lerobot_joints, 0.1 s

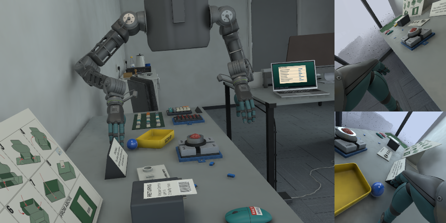R joints 22 48 -42 95 27 -52 41, 561 -301 40, 0 0 -100, 100 0 0, 96, tips 15 -12 123, 21 106 124, 4 106 125, -13 107 122. L joints -4 17 -16 115 2 -71 22, 476 201 66, 0 0 -100, -100 0 0, 96, tips 15 12 123, 21 -106 124, 4 -106 125, -13 -107 122. Torso joints 434. Base. Camera 1751 -163 391, -98 4 -21, 6 100 -8
{"right_j1.pos": 21.9, "right_j2.pos": 47.9, "right_j3.pos": -42.3, "right_j4.pos": 95.1, "right_j5.pos": 26.8, "right_j6.pos": -52.1, "right_j7.pos": 40.7, "right_grip.pos": 100, "right_thumb_x.pos": 15.0, "right_thumb_y.pos": -12.1, "right_thumb_z.pos": 123.1, "right_index_x.pos": 21.1, "right_index_y.pos": 105.6, "right_index_z.pos": 124.2, "right_middle_x.pos": 4.0, "right_middle_y.pos": 106.2, "right_middle_z.pos": 125.1, "right_ring_x.pos": -12.6, "right_ring_y.pos": 106.7, "right_ring_z.pos": 121.6, "left_j1.pos": -4.3, "left_j2.pos": 17.3, "left_j3.pos": -15.5, "left_j4.pos": 115.3, "left_j5.pos": 2.4, "left_j6.pos": -71.2, "left_j7.pos": 22.2, "left_grip.pos": 100, "left_thumb_x.pos": 15.0, "left_thumb_y.pos": 12.0, "left_thumb_z.pos": 123.1, "left_index_x.pos": 21.1, "left_index_y.pos": -105.6, "left_index_z.pos": 124.2, "left_middle_x.pos": 4.0, "left_middle_y.pos": -106.2, "left_middle_z.pos": 125.3, "left_ring_x.pos": -12.6, "left_ring_y.pos": -106.9, "left_ring_z.pos": 121.5, "t1.pos": 434.3, "forward.pos": 0.0, "left.pos": 0.0, "turn_left.pos": 0.0}

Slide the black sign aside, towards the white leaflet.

{"right_j1.pos": 22.0, "right_j2.pos": 47.9, "right_j3.pos": -42.3, "right_j4.pos": 95.1, "right_j5.pos": 26.8, "right_j6.pos": -52.1, "right_j7.pos": 40.6, "right_grip.pos": 100, "right_thumb_x.pos": 14.9, "right_thumb_y.pos": -12.0, "right_thumb_z.pos": 123.1, "right_index_x.pos": 21.1, "right_index_y.pos": 105.6, "right_index_z.pos": 124.2, "right_middle_x.pos": 4.0, "right_middle_y.pos": 106.3, "right_middle_z.pos": 126.1, "right_ring_x.pos": -12.6, "right_ring_y.pos": 106.7, "right_ring_z.pos": 121.6, "left_j1.pos": -4.2, "left_j2.pos": 17.3, "left_j3.pos": -15.5, "left_j4.pos": 115.3, "left_j5.pos": 2.4, "left_j6.pos": -71.2, "left_j7.pos": 22.2, "left_grip.pos": 100, "left_thumb_x.pos": 15.0, "left_thumb_y.pos": 12.0, "left_thumb_z.pos": 123.1, "left_index_x.pos": 21.1, "left_index_y.pos": -105.6, "left_index_z.pos": 124.2, "left_middle_x.pos": 4.0, "left_middle_y.pos": -106.2, "left_middle_z.pos": 125.3, "left_ring_x.pos": -12.6, "left_ring_y.pos": -106.9, "left_ring_z.pos": 121.5, "t1.pos": 434.3, "forward.pos": 9.5, "left.pos": 0.0, "turn_left.pos": -0.1}
